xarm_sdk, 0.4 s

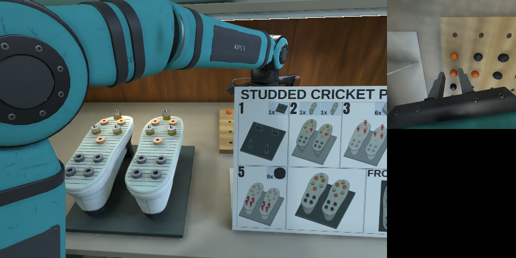R 467 -566 63, -9 0 -100, 99 -6 -9, 31. Base. Camera -83 -265 478, 82 -15 -55, -21 -98 -5
arm.set_servo_cartesian([467.2, -566.4, 63.2, -175.0, 0.0, 86.5])
arm.set_gripper_position(242)
base.move(0.0, 0.0, 0.0)

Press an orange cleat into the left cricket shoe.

arm.set_servo_cartesian([468.9, -582.9, 55.9, -174.4, 0.0, 87.6])
base.move(0.2, 0.0, 0.0)
